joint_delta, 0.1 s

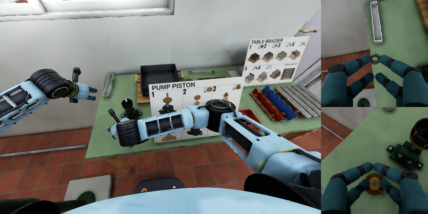R joints 63 5 -92 107 -155 76 -23, 395 162 885, 52 40 -76, 61 -79 0, 0, tips 19 -10 128, 19 6 127, -19 17 131, -19 -17 131. L joints 62 70 -63 118 52 -73 129, 543 306 968, 58 8 -81, -12 -98 -18, 13, tips 19 15 130, 19 -14 130, -19 -9 129, -19 9 129. Torso joints 682. Base. Camera 125 -7 1375, 60 -6 -80, -10 -99 0

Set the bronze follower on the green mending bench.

R481504477482478468503500t500500500i500499499m500488496r500512495 L500500500500500500500487t500497499i500505498m500500500r500500500 B500500500
